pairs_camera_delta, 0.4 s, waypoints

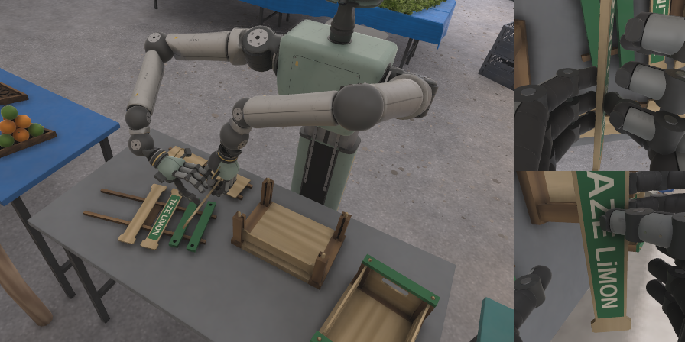R -175 65 1132, 77 63 -3, 39 -51 -76, 85, tips 0 -52 145, 23 55 146, 0 51 147, -23 51 147. L -125 45 1141, -29 59 75, -84 -53 9, 0, tips 0 11 144, 23 -7 146, 0 -7 146, -23 -6 146. Base. Camera 1827, 6 -72 -69

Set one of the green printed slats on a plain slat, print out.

R: position x=+21 y=-66 z=+25 rotation rx=+2.3 ry=+0.7 rz=-4.6 grip=+15 thumb thumb_x=+0 thumb_y=-7 thumb_z=+0 index index_x=+0 index_y=+4 index_z=+0 middle middle_x=+0 middle_y=+7 middle_z=+0 ring ring_x=+0 ring_y=+8 ring_z=+0 | L: position x=+54 y=+20 z=-34 rotation rx=+5.9 ry=-12.0 rz=-23.1 thumb thumb_x=+0 thumb_y=-23 thumb_z=-14 index index_x=+0 index_y=+14 index_z=-7 middle middle_x=+0 middle_y=+13 middle_z=-6 ring ring_x=+0 ring_y=+15 ring_z=-7 | base forward=+0 left=+0 turn_left=+0.0
